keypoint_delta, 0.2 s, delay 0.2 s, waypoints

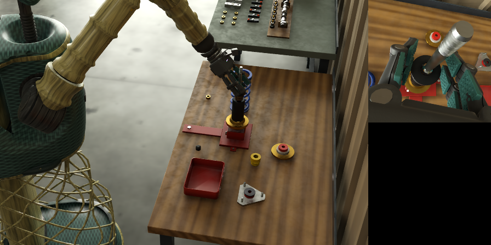R 217 1237 1761, 65 70 -28, -39 0 -92, 48. Base. Camera 1490, 0 63 78, 100 0 0

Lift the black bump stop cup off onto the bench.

R501475499494503493503502511 B500500500
